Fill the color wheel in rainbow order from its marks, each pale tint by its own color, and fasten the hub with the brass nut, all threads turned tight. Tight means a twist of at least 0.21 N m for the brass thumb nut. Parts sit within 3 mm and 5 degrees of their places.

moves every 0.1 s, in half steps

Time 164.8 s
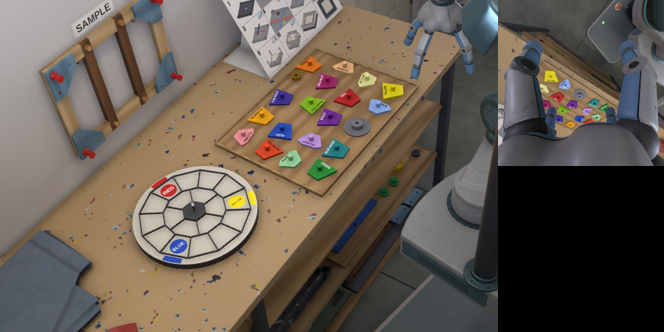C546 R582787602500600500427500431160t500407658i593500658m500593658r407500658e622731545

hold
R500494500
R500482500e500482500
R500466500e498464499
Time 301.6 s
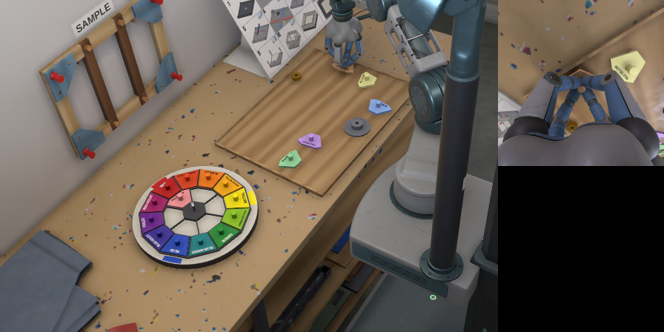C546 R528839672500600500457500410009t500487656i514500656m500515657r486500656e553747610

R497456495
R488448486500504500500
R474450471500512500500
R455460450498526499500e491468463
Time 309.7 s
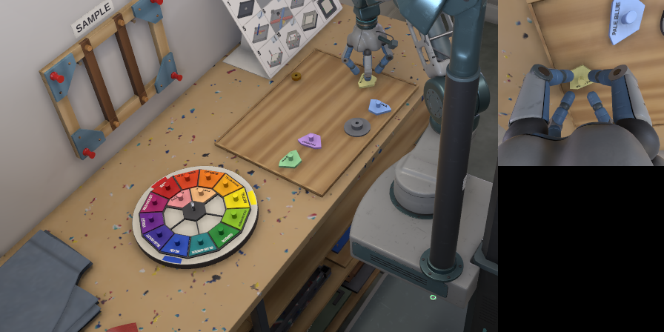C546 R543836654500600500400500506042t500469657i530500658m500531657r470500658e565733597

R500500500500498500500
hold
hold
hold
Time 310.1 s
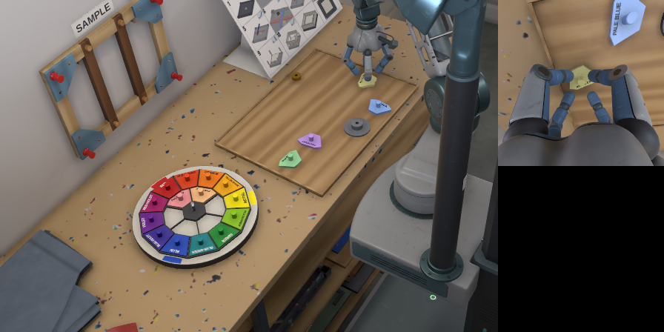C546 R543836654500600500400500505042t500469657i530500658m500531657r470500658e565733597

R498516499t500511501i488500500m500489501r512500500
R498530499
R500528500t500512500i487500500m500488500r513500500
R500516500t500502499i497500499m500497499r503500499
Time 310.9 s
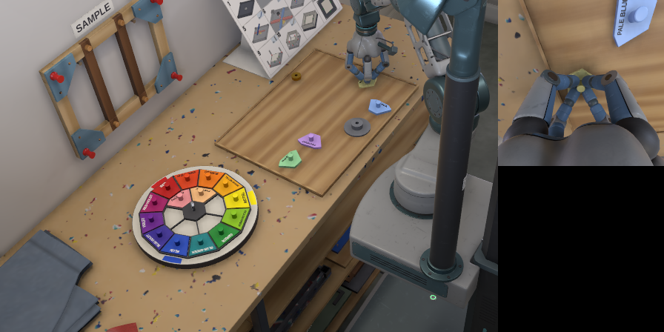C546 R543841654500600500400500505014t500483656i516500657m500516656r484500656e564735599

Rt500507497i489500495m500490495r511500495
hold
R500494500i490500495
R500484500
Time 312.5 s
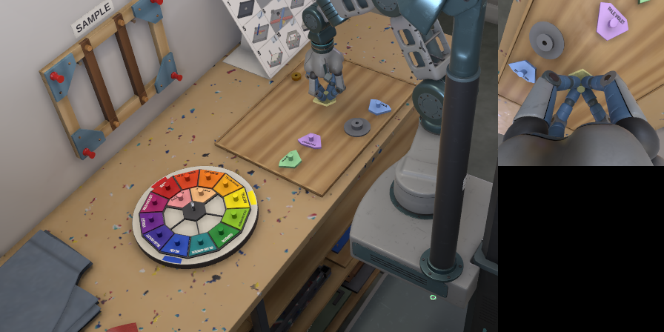C546 R508827619500600501429500571010t500486656i514500656m500515656r486500656e551721577

R402500399497566501500
R402500399497566501500
R402500399500566500500
R400500399500568500500e442508471
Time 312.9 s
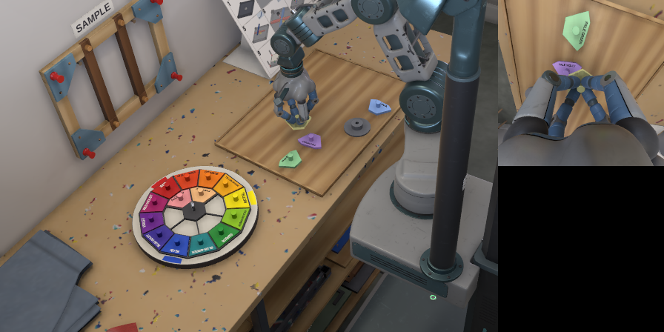C546 R490827600500600500465500594010t500486656i514500656m500515656r486500656e539719571

R400500399499568502500
R404500400499566502500
R400500399499566502500
R400500399500566500500
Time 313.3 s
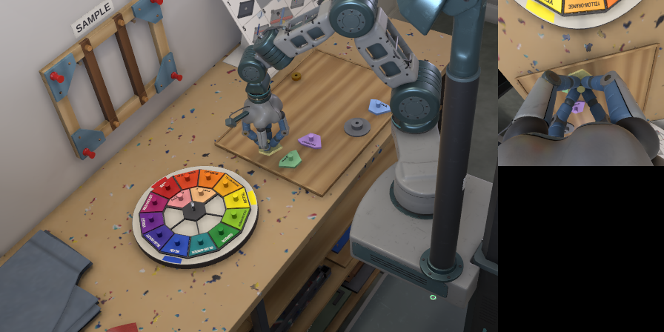C546 R466827576500600500518499598010t500486656i514500656m500515656r486500656e525722564

R402500399500568500500
R402500399499568502500
R405500402499566502500
R416502410499564502500e429528458
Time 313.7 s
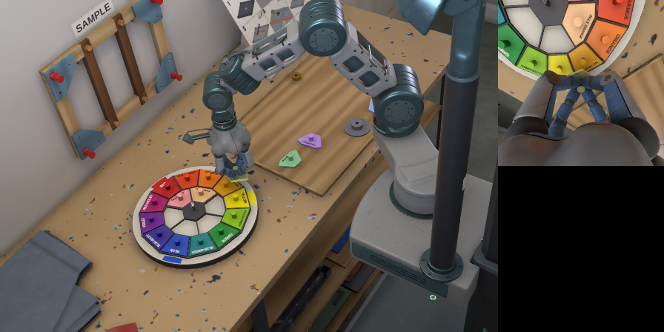C546 R446827554501600500562500578010t500486656i514500656m500515656r486500656e508725555

R429512427499556502500e440532466
R446522445499544502500
R467528466499530502500
R483530482500516500500
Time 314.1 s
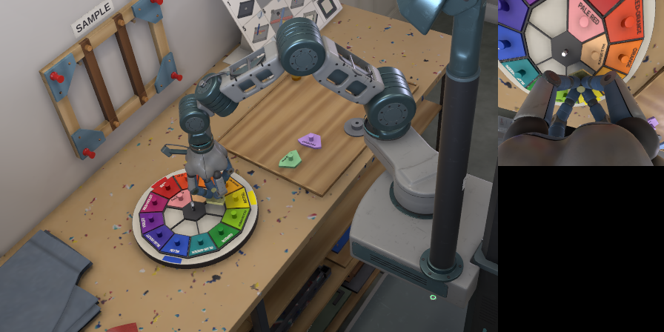C546 R434830542500600500583500555010t500486656i514500656m500515656r486500656e497731549

R494526494
R498520499
R500512500
R500506500501500503500
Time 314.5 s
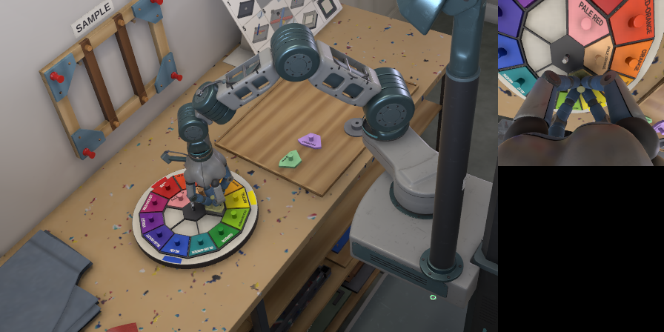C546 R433835541501600500586499552010t500486656i514500656m500515656r486500656e494733548

hold
hold
R502506501500498500500
R502510501
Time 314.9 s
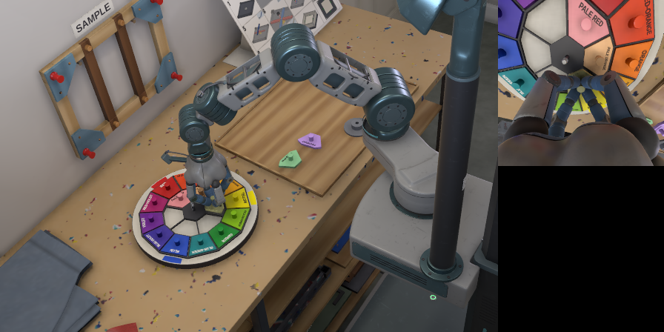C546 R433836541500600500586500552010t500486656i514500656m500515656r486500656e494733548

R500512500500498500500
R500512500i490501495m500492496r510501495
R500512500
R500510500
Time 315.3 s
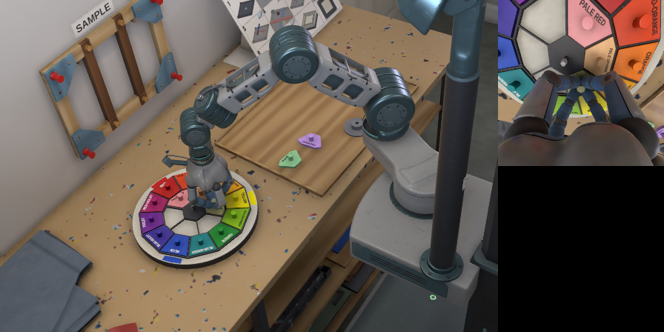C546 R433839541500600500585500553010t500486656i514500656m500515656r486500656e493734548

hold
hold
R500502500t500502499i495501498m500496498r505501498
R500498500t500499500i501500500m500499500r500500501
R500492500t500498500i502500500m500502500r498500500
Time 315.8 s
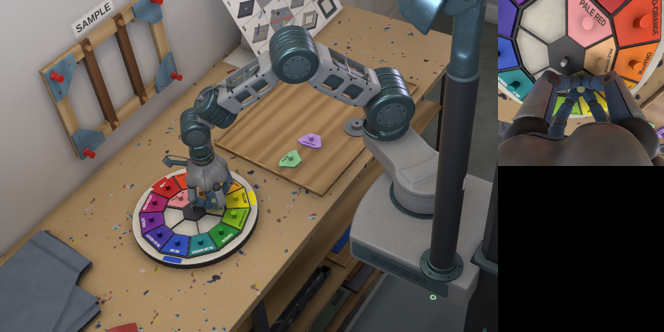C546 R433839541500600500585500553011t500485656i515500657m500515656r485500656e493734548

R500482500t500496500i504500500m500504500r496500500
R502464501t500489500i512500500m500512500r488500499
R503454503t500487501i514500500m500513501r486500500
R515460511i511500501r489500501
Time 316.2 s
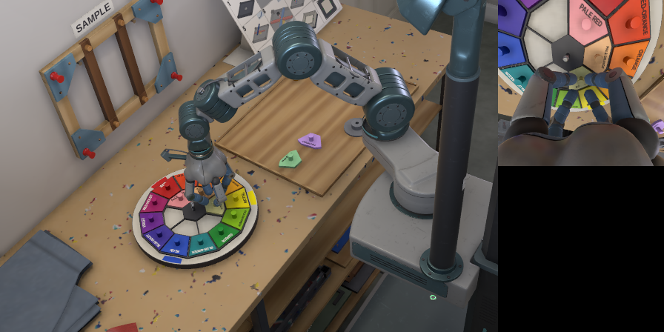C546 R433832541499600500585500553031t500475656i525500657m500525656r475500656e496731548

R532474525
R555486543498498499500
R576494558
R596500573501498498500
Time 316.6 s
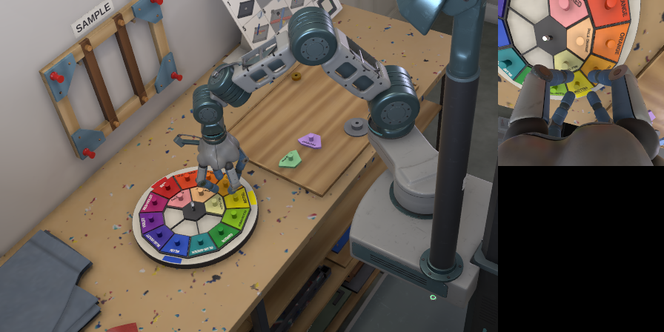C546 R442828547499600500585501553040t500470657i530500657m500529657r470500657e506726553

R610500582501498498500m500501500
R617500588500496500500
R615500587e593482536
R603504577501498498500
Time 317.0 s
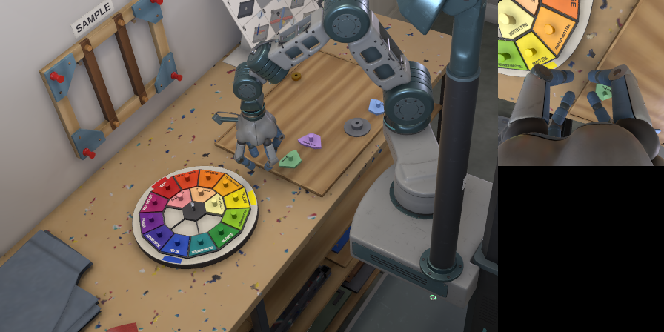C546 R468829567499600500583501555041t500470657i530500657m500530657r470500657e526720561

R589510564501498498500
R562520547
R542528532
R522528517
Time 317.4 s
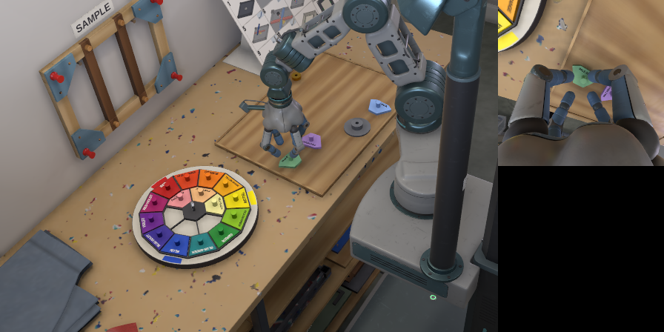C546 R482832578499600500583500556041t500470657i530500657m500530657r470500657e534719565

R508524507
R500514500
R500508500
R500502500500498500500
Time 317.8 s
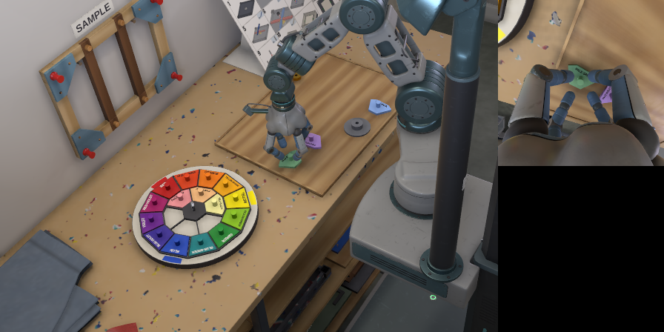C546 R483836579500600500583500556041t500470657i530500657m500530657r470500657e533720566

hold
hold
R498516499t500505500i494500500m500495500r505500500
R499530497t500511500i488500500m500489500r512500500
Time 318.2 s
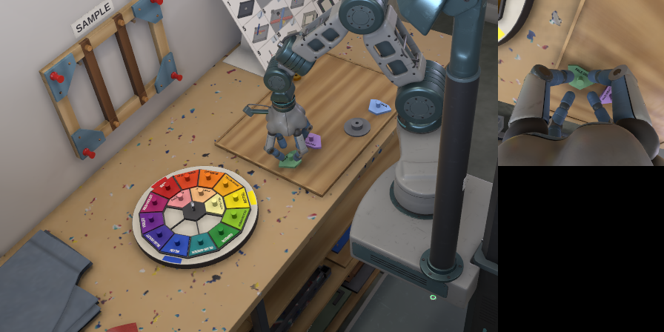C546 R483837579500600500582500557039t500471657i529500658m500530657r471500657e532721566

R499528497t500511500i488500500m500489500
R500516500t500511500i489500500m500489500r512500500
Rt500504500i495500500m500496500r505500500
Rt500504500i496500500m500496500r505500500
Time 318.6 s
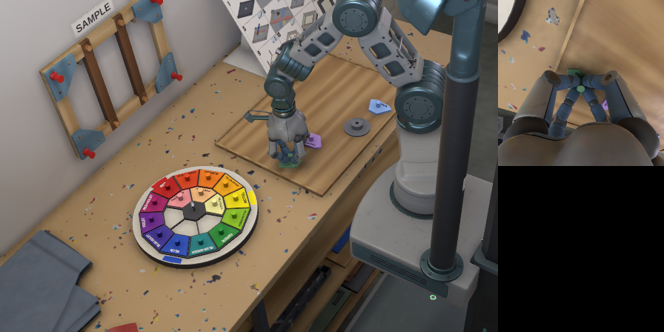C546 R483841579500600500582500557015t500484657i516500658m500518657r484500658e529722566

Rt500501500i498500499r502500499
Rt500504498i493500496m500494497r507500496
Rt500506496i489500494m500491495r511500494
Rt500507496i489500494m500490494r511500494
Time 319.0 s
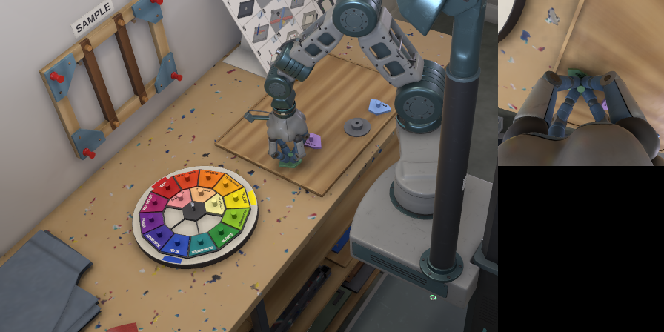C546 R483841579500600500582500557010t500486656i514500657m500515656r486500657e529722566

R500492500t500506497m500491495
R500484500t500504498i492500496m500494497r508500496
R500468500t500503499i494500497m500496498r506500497
R499456497
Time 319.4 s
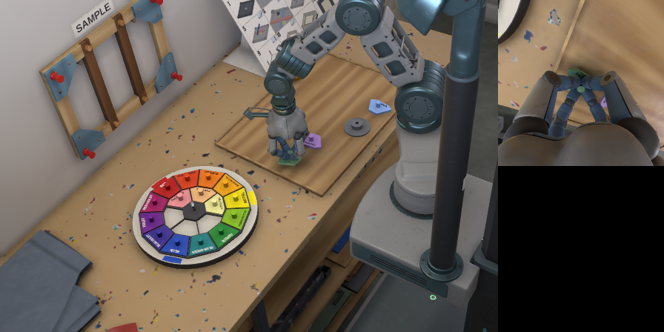C546 R483838579500600500582500557010t500486656i514500656m500515656r486500656e532721566

R492448493500496500500
R485450487500488500500
R474462477500470500500t500504498i492500496m500494497r508500496
R464476467500452500500t500503498i494500497m500495497r506500497
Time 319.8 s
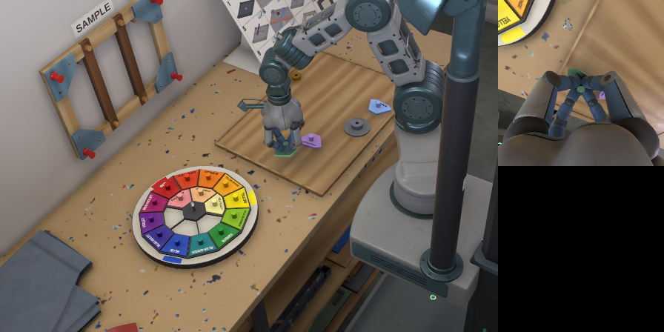C546 R481829577499600500579500562010t500486656i514500656m500515656r486500656e535718563

R455490458499436497500t500504498i493500497m500494497r507500497
R448498452499422497500i492500496m500493497r508500496
R447500449500416500500t500505497i491500495m500492496r509500495
R447500449499414502500i490500495m500491496r510500495e465516485
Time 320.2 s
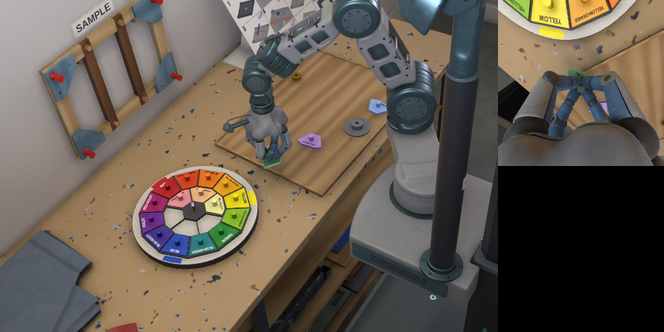C546 R470827566500600500532500595010t500486656i514500656m500515656r486500656e528719560

R447500449499414502500t500505497
R446500451500414500500
R443500448500414500500m500492496
R445500449500414500500
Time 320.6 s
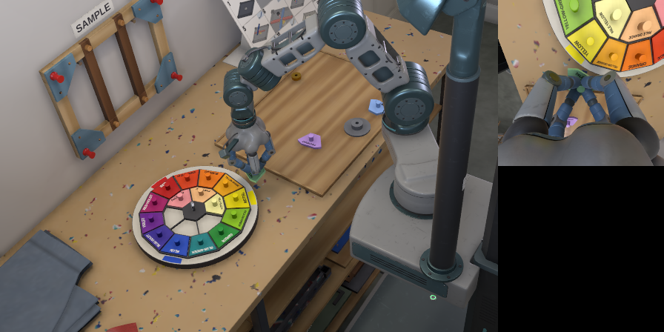C546 R458827555500600500470500595010t500486656i514500656m500514656r486500656e519722556

R447500449499414502500
R446500451499414502500
R446500451500414500500
R447500449500412500500
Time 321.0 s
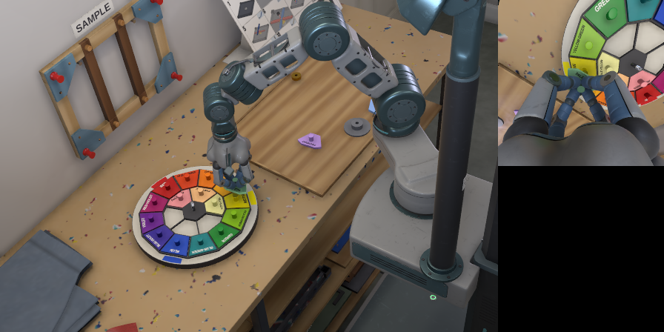C546 R447827545500600500419500559010t500486656i514500656m500514656r486500656e509725551

R445500449500412500500
R447500449500414500500
R448502452500416500500e458526474
R453504456499418502500e461530477
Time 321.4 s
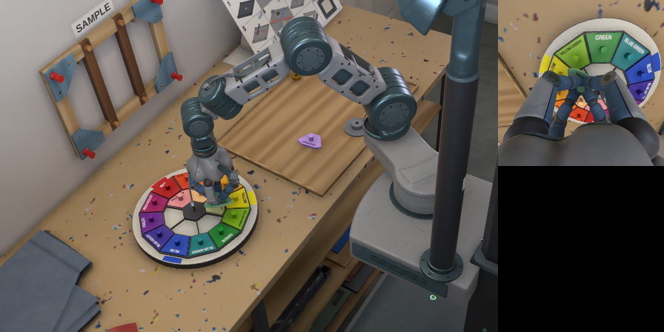C546 R436827534500600500400500499010t500486656i514500656m500514656r486500656e499730546

R461512464499426502500
R471522472500440500500
R481530481500462500500
R490530491499480502500
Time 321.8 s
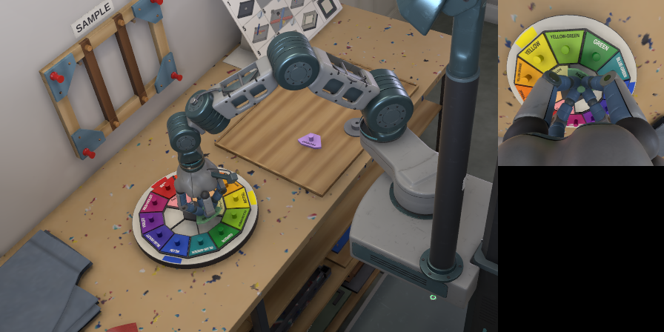C546 R429831528501600500410501457010t500486656i514500656m500514656r486500656e492735542

R496526499t500504498i492499496m500493496r508499496
R500520500t500503499i494499497m500495497r506499497
R500512500r506499497
R502506501500500500500r506499497
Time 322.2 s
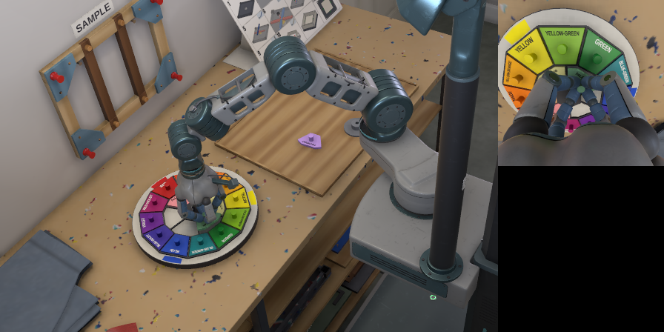C546 R428835527500600500411500454010t500486656i514500656m500515656r486500656e491736541

Rr506499497
hold
hold
R500504500500496500500
R500508500500492500500
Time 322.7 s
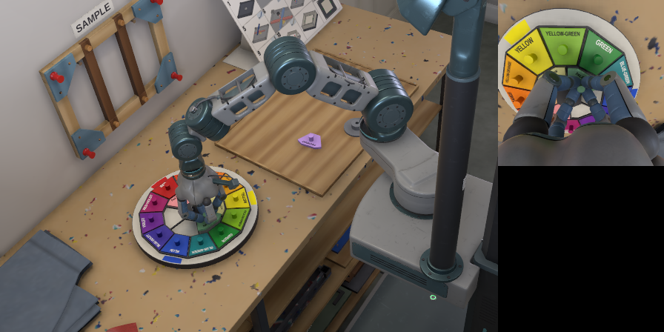C546 R429836527500600500412500453010t500486656i514500656m500515656r486500656e491737541

R500512500
R502512501
R502512501
R499508502
